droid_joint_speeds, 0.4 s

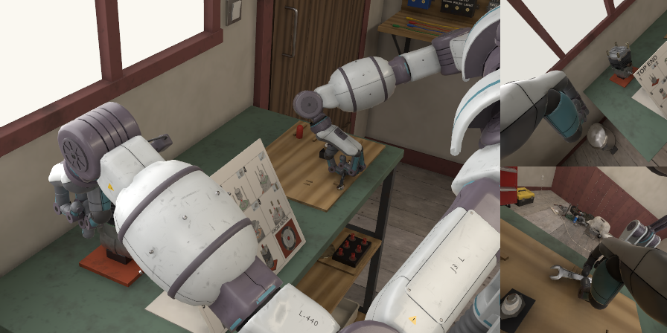R joints 46 68 -58 98 92 -103 -142, 400 -477 16, -7 1 -100, -98 20 7, 0, tips 23 45 133, 29 66 133, 9 56 79. L joints 57 64 -19 98 81 -83 -11, 678 474 400, 0 0 -100, -87 50 0, 0, tips 29 -55 100, 26 -61 154, 8 -55 93. Torso joints 540. Base. Camera 178 1207 1038, 25 -82 -51, -95 -31 3

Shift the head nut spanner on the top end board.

[0.02, 0.03, 0.02, 0.04, 0.03, -0.03, 0.02, 1.00, -0.001, -0.025, 0.014, -0.005, 0.027, 0.019, 0.000, -0.003, 0.010, 0.00, 0.00, 0.00, 0.00, 0.00, 0.00, 0.00, 1.00, 0.000, 0.000, 0.000, 0.000, 0.000, 0.000, 0.000, 0.000, 0.000, 0.000, 0.000, 0.000, 0.000]
